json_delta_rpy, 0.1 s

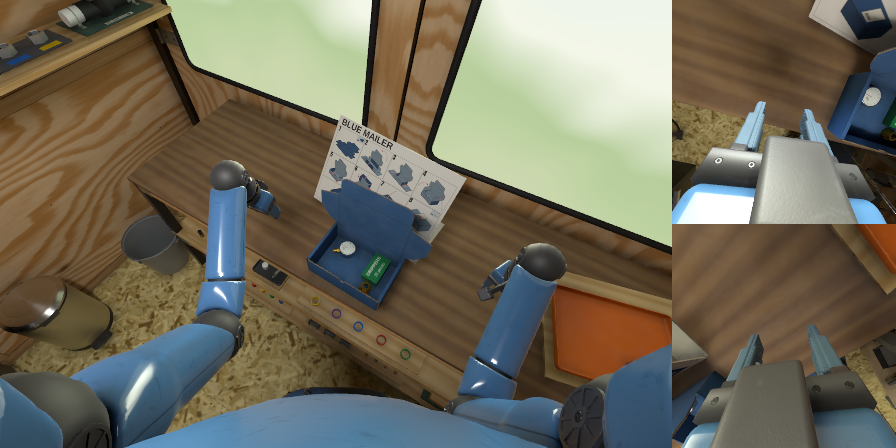R 380 -412 115, 6 -10 -99, -86 -52 0, 65. L 618 194 164, 31 -15 -94, -42 -91 0, 50. Base. Head 0 56. Camera 102 0 860, 56 0 -83, 0 -100 0

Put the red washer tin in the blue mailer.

{"right": {"position": {"x": -2.3, "y": -27.1, "z": -1.3}, "rotation": {"roll": 0.0, "pitch": -0.2, "yaw": -3.9}}}
